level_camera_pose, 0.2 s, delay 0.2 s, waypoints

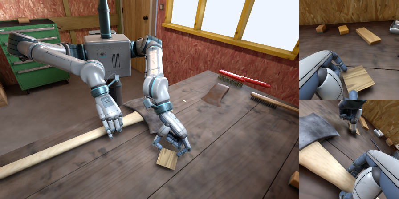R -115 452 461, 0 100 1, 61 0 -79, 35, tips 11 18 122, 22 69 123, 5 67 123, -12 67 119, -28 100 99. L 79 444 336, -24 87 -43, -92 -6 38, 25, tips 16 -16 107, 16 -79 106, 7 -32 74, -8 -29 67, -17 -31 59. Camera 1437, 2 57 82, 100 -4 0
R471613365500600501561500421035t500500500i500500500m500500500r500500500l500500500 L520611334476587457408494538025t500500500i500500500m500500500r500500500l500500500

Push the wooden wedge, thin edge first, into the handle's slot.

R471613365500600500563500422020t498541483i499474492m500490497r500494498 L520602344478590462410496544010t501485496i502515495m500499500r500500499l501501501
